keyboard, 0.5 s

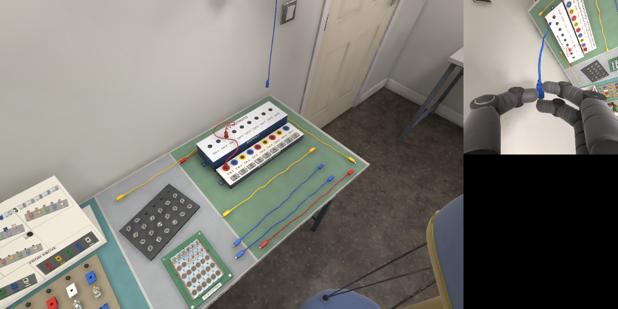R 76 255 929, -44 89 11, -2 12 -99, 0, tips 0 -15 159, 15 12 163, -15 3 153. Base. Camera 921, -3 79 62, 100 4 0

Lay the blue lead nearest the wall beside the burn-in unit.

> d71 r3 s87 k7 q11 j2 x1
